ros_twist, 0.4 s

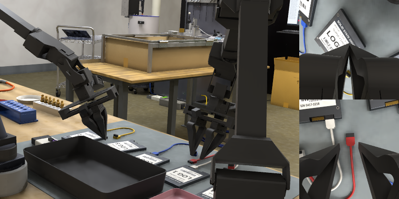R 381 -221 875, -35 8 -93, 23 97 0, 28. L 298 3 886, 25 -39 -89, -39 80 -46, 0. Camera -444 -658 1206, 80 57 -22, 59 -81 5

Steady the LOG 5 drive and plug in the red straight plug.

right_twist: {linear: {x: -0.011, y: 0.007, z: -0.026}, angular: {x: -0.01, y: 0.01, z: 0.04}}
right_gripper: {position: 0.028}
left_twist: {linear: {x: 0.000, y: 0.000, z: 0.000}, angular: {x: 0.00, y: 0.00, z: 0.00}}
left_gripper: {position: 0.000}
